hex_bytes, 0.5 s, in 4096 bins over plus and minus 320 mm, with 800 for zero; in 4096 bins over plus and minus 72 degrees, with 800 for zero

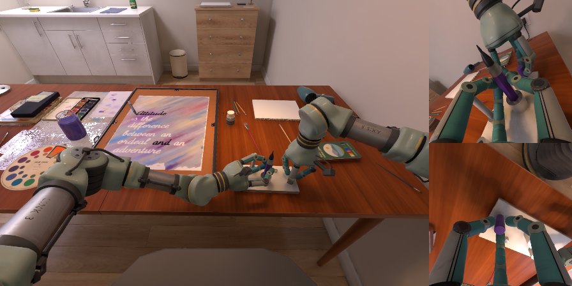R 258 509 399, 0 100 0, -100 0 6, 22, tips 0 -19 146, 16 9 147, -17 10 147. L 167 470 408, 92 4 40, 40 1 -92, 10, tips 0 20 146, 5 -8 143, -6 -8 142. Base. Head 0 42. Camera 1309, 0 67 74, 100 0 0

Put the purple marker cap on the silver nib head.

800800800800800800FFF80083B7E47B27D37D384C7D47D9800800800800800800FFF800800800800800800800800800800800800800800
